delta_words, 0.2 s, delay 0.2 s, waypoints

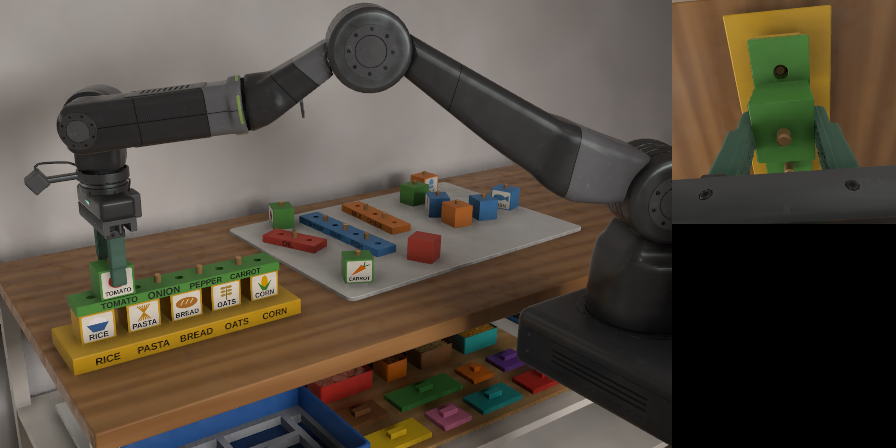R -315 424 1005, 0 100 0, -55 0 83, 43. Base. Camera 541, 0 33 94, 100 -1 0

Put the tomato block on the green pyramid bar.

R right 1 up 3 open 18 B500500500
